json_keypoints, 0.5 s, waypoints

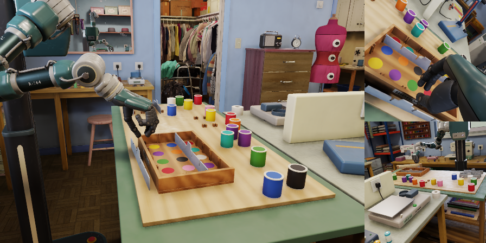R 252 -446 112, 13 0 -99, 98 -13 13, 10, tips 15 34 124, 23 59 126, 7 59 125, -10 40 66, -21 38 59. Base. Camera 45 -1166 369, 40 87 -29, 91 -41 1
{"arm": {"points": [236.1, -445.1, 231.1, 237.3, -443.7, 110.2, 266.4, -447.4, 114.1], "thumb": [15.4, 34.4, 124.0], "index": [23.4, 59.2, 125.8], "middle": [6.6, 59.0, 124.9], "ring": [-9.8, 40.2, 66.3], "little": [-21.5, 38.5, 59.3]}, "base": [0.0, 0.0, 0.000]}

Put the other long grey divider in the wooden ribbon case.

{"arm": {"points": [220.7, -442.0, 218.7, 221.4, -440.5, 97.8, 250.7, -444.2, 101.5], "thumb": [15.0, 33.8, 124.0], "index": [22.7, 59.9, 125.9], "middle": [6.5, 59.5, 124.9], "ring": [-9.9, 40.3, 65.8], "little": [-21.2, 38.5, 59.4]}, "base": [0.0, -0.2, 0.000]}
